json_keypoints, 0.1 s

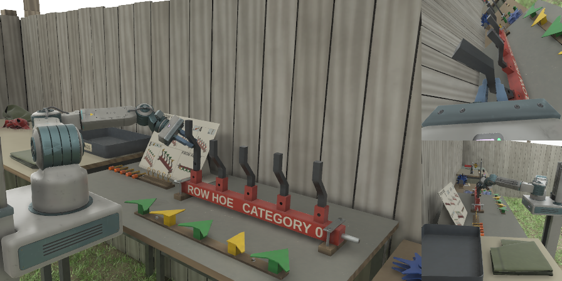R 603 17 232, 34 -84 -43, -78 1 -63, 15. Base. Camera -414 -930 552, 75 63 -22, 65 -76 2
{"arm": {"points": [562.1, 118.1, 282.9, 616.5, 17.4, 243.0, 589.3, 17.6, 220.8]}, "base": [0.0, 0.0, 0.000]}

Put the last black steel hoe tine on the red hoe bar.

{"arm": {"points": [562.1, 118.6, 279.2, 610.7, 17.7, 235.0, 595.2, 17.7, 222.4]}, "base": [-0.2, 0.0, 0.000]}
